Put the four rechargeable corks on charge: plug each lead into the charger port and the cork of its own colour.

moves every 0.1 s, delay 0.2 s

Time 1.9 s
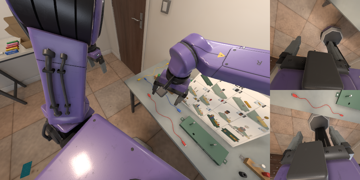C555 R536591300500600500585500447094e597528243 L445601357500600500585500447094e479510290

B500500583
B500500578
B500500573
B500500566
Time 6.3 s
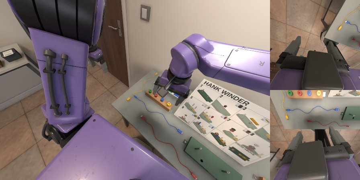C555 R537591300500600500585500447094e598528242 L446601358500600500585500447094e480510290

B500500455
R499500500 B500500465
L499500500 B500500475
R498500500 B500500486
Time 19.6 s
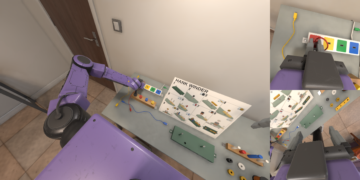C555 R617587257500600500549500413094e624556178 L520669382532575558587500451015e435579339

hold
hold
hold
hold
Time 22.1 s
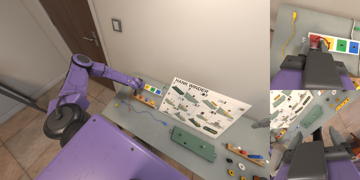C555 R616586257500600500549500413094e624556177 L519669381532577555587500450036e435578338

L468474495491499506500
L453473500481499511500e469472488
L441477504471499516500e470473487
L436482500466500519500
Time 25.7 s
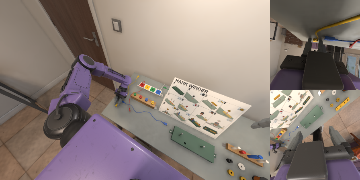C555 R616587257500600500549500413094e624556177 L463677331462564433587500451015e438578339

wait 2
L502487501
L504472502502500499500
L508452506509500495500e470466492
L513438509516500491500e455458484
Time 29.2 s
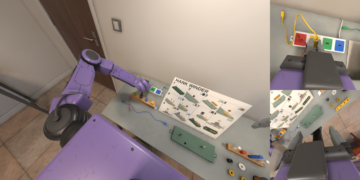C555 R616586257500600500549500413094e624556177 L531666374532577556587500451015e447573340

L500514500
L500516500
L500516500
hold
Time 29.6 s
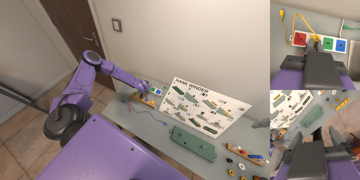C555 R617586257500600500549500413094e624556178 L531668374532576556587500451015e448574341

hold
hold
L499506500
L499502500
L500501500
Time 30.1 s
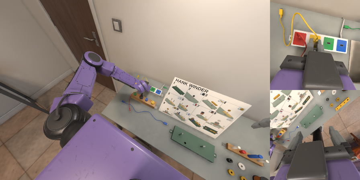C555 R617586257500600500549500413094e624556178 L532669375532576557587500451015e448576341

L500501500498500501521
hold
L500500500
hold
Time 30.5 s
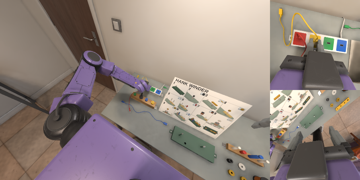C555 R616586257500600500549500413094e624556177 L531669374532577556587500451023e448575340

L499498499
L495490493
L491479486499500500500
L486466479491497502500
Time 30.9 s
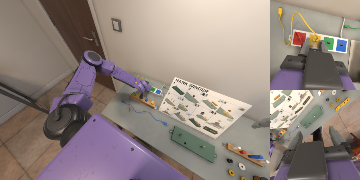C555 R616586257500600500549500413094e624556177 L531669374532577555587500451036e448574340

L483457474481493503500
L480454471472489504500e475463492
L478455468466487505500e472466490
L474461463463487505500e472478490
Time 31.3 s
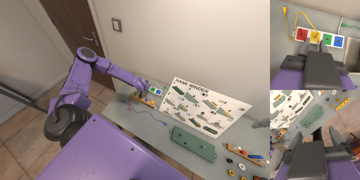C555 R616586257500600500549500413094e624556177 L528661369529581551588498453036e442568339

L470468457461487505500
L465478452461487505500
L462486449461486505500
L460493447461486505500e469506489
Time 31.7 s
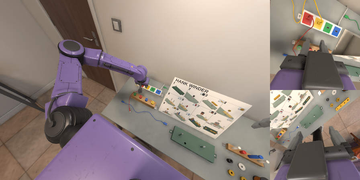C555 R616587257500600500549500413094e624556177 L520648358520596521594488469036e433560336

L461498446461486505500e469511489
L461503447461486505500e473515490
L462509449461486506500e476517491
L465518453461486506500e485520495
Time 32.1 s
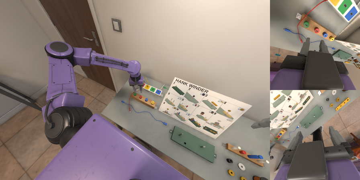C555 R616587257500600500549500413094e624556177 L508645342515598484598483489036e424560333

L470527458462486506500e493522499
L477537466462486505500e504526505
L483543474464487505500e516530511
L489543483473490504500
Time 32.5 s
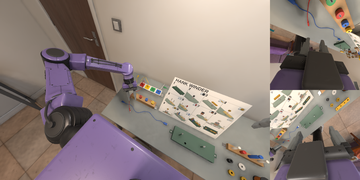C555 R616586257500600500549500413094e624556177 L498647329514587452599488508036e417566330

L494538490484494502500
L497526495
hold
L499505499500500500500
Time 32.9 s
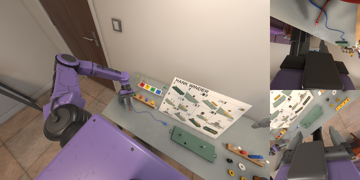C555 R616586257500600500549500413094e624556177 L492660320519565426597499523036e422574333

L500501500
hold
hold
L500511500501500501500
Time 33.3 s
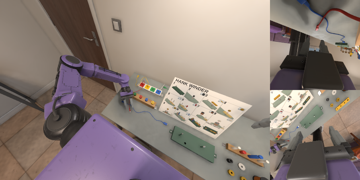C555 R616586257500600500549500413094e624556177 L492665319520562424597499525036e424576334

L501521500502500501500
L501528499
L501528500
L500523500
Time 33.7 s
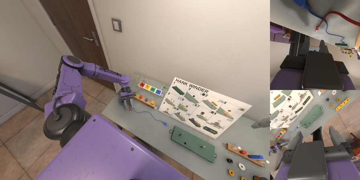C555 R616586257500600500549500413094e624556177 L492668320519563425597500525036e425577335

L500518500
L500511500501501500500
hold
hold
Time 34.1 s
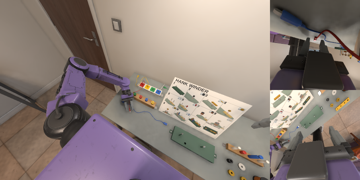C555 R616586257500600500549500413094e624556177 L492676319519564425597500524036e429580336

L500501500500500500464
hold
hold
hold
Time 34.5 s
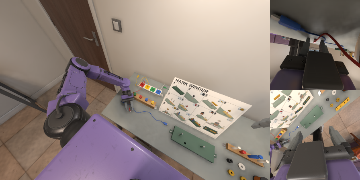C555 R616587257500600500549500413094e624556178 L492677320518564425597500524022e430581336

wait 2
L500487500
L500472501501501499500e486488496
L501461503506508493500e478481493
L501460504510516487500
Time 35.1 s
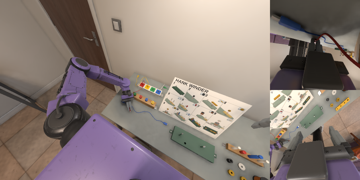C555 R616586257500600500549500413094e624556177 L492676319518564425597500524007e430580336

L502464505515523480500
L503467507517527477500
L504470509518529475500
L505471511519529475500
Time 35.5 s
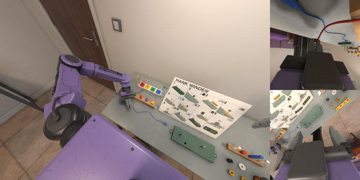C555 R616586257500600500549500413094e624556177 L493664321516569429599488511007e423574334

L506472513519529475500
L508472515519529475500
L509473516519529475500
L510474517519529475500
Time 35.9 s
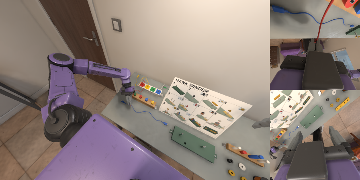C555 R616586257500600500549500413094e624556177 L494655324516578439590463476007e417571330

L511475518519529475500
L512476520519529475500
L514477521519529475500
L516480523519529475500e493504496
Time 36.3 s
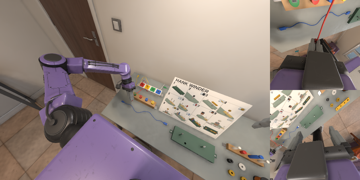C555 R616586257500600500549500413094e624556177 L497647329521584451564450442007e412570328

L519487523519529475500
L521496523519529475500
L522507521519529475500
L522515519519529474500
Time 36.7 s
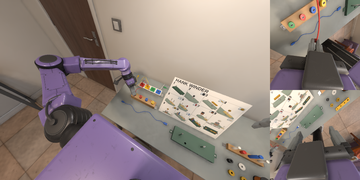C555 R616586257500600500549500413094e624556177 L501641335529587459533451419007e411570326

L521520516519529474500
L519524513520529474500
L515526510520529474500
L512529507519527475500
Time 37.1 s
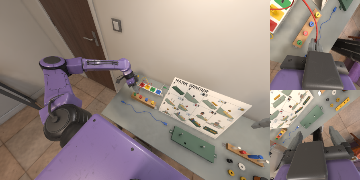C555 R616587257500600500549500413094e624556177 L508643342542584466488468406007e412573327

L508531505514520481500
L504531503509512489500
L502523501
hold
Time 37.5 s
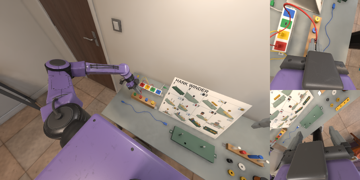C555 R616586257500600500549500413094e624556177 L513651345553579468457492410007e413577328

L500505500
hold
hold
hold
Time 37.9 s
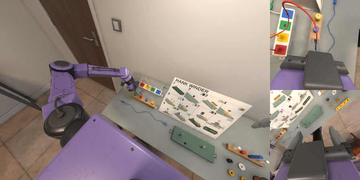C555 R616587257500600500549500413094e624556177 L513658345556577469451500413007e415579329

hold
L500502500500501500500
L500505500
L500507500
L500508500
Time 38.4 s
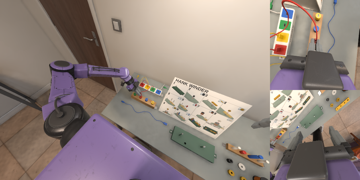C555 R616587257500600500549500413094e624556177 L513658345555577469451500413007e415579329

L500508500
L500510499
L499511499
L499513499
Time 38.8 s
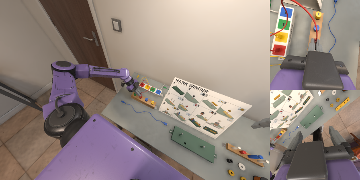C555 R616586257500600500549500413094e624556177 L513660345556577468450500413007e416580329

L499513500
hold
hold
hold
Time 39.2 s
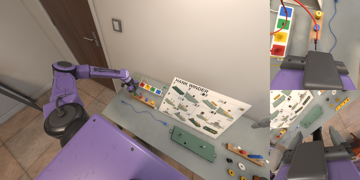C555 R617587257500600500549500413094e624556178 L514662346556576468450501413007e416581330

hold
L499505500
L499501499
hold
L499500500500500501529
hold
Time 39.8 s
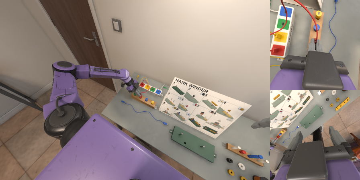C555 R616587257500600500549500413094e624556178 L514662346556576468450501413007e416581330

L500500500
hold
L500498501
L494488504
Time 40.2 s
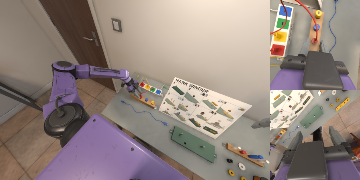C555 R616586257500600500549500413094e624556177 L513662345556577468450500413036e416580330

L490476508499499501500e488495493
L492465511492492502500
L498459511484483504500
L507459511477475506500
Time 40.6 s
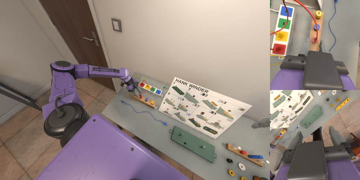C555 R616586257500600500549500413094e624556177 L512659346556577468451500413036e414580329

L514461510473471507500
L521465509472470508500
L525469510471470508500
L530474511471470508500
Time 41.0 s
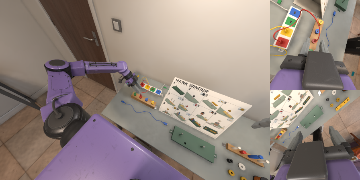C555 R616586257500600500549500413094e624556177 L512648349558574466467484407036e413577328

L533479513471469508500
L536484514472469508500
L537489515472468508500e525498513
L538492515472469507500
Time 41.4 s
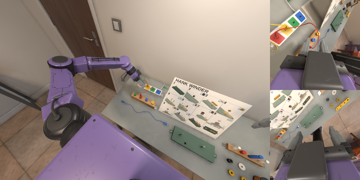C555 R616586257500600500549500413094e624556177 L520638353564568464500453412036e418574331

L538495516472468507500
L538496516472469507500
L538498517472469508500
L539499516471469508500
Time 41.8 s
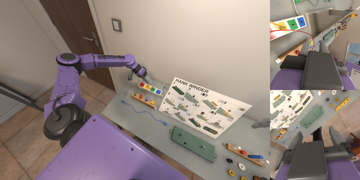C555 R616586257500600500549500413094e624556177 L531635357570563466532431435036e426573335

L539499517471468508500
L538500516472468508500
L537501517472468508500
L537503517472469508500
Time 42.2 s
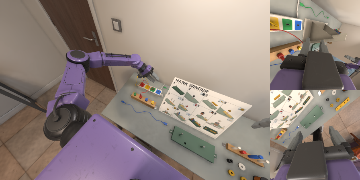C555 R616586257500600500549500413094e624556177 L545634363575560472556420480036e436572338

L537506517472469507500
L536510517472469507500
L534514516472468508500
L532519515472468508500e539503499
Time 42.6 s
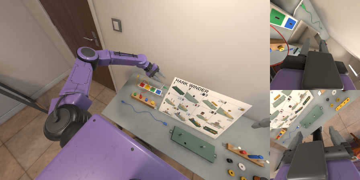C555 R616586257500600500549500413094e624556177 L557634368578559480562426525036e447569340

L529523514472469508500
L525528512472469508500
L521533510472469508500
L517536509472468508500
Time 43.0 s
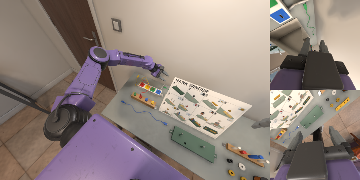C555 R616586257500600500549500413094e624556177 L567639373579561489552445565036e460570340

L514538508472468508500
L512539506472468508500
L511539506473470508500
L508538504480478506500
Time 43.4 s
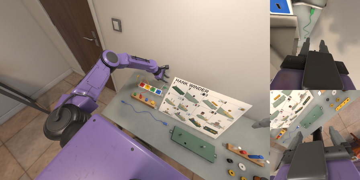C555 R616586257500600500549500413094e624556177 L574650377576565495529473592036e471573338

L506534503488486504500
L503525501
hold
hold
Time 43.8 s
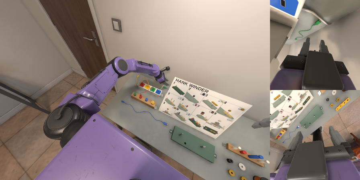C555 R616586257500600500549500413094e624556177 L577662378572570498504498600036e481579334

hold
hold
L500510500500501500494
L500520501500502500500
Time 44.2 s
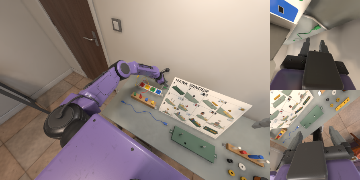C555 R616586257500600500549500413094e624556177 L577665378571570499501500600036e483582333

L500528501
L500528501
L500523501
L500517499
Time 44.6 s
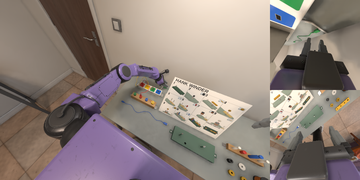C555 R616586257500600500549500413094e624556177 L577670378571570498503500600030e485587332

hold
hold
hold
L500501501500500500470
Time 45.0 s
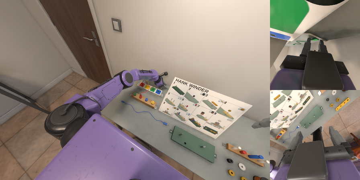C555 R616586257500600500549500413094e624556177 L577676378571570498503500600030e487595328

hold
L500500500
hold
hold
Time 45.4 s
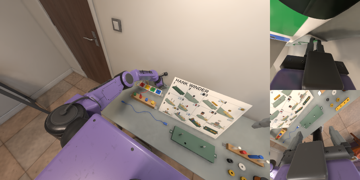C555 R616586257500600500549500413094e624556177 L577676378571570498503500600012e487595328

hold
L498486502
L496471503
L491450507
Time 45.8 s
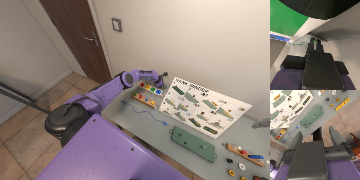C555 R616586257500600500549500413094e624556177 L577676378571570498503500600011e487595328

L486437508500501498500
L482427511501502494500
L479423512502502490500e450452518
L478420511503503487500
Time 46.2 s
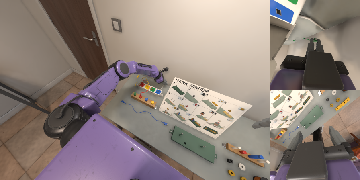C555 R616586257500600500549500413094e624556177 L574662381572570499503499600011e482583334

L477419510504503486500
L477418506504504485500
L477419503504504485500
L477419498504504485500
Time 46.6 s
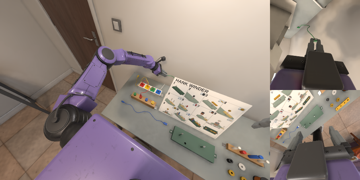C555 R616586257500600500549500413094e624556177 L568638384580560499505495600011e466568339

L476419494504504485500
L476419490503503485500
L476419488503503485500
L476419487503503485500
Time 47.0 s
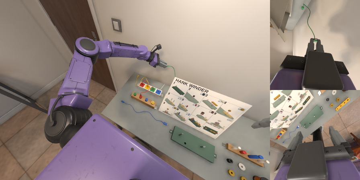C555 R616586257500600500549500413094e624556177 L560613384588547499507489599011e450559339

L476419487504504484500e456492487
L476420487504504484500e458496486
L476420487504504485500e462498486
L475419487504503485500
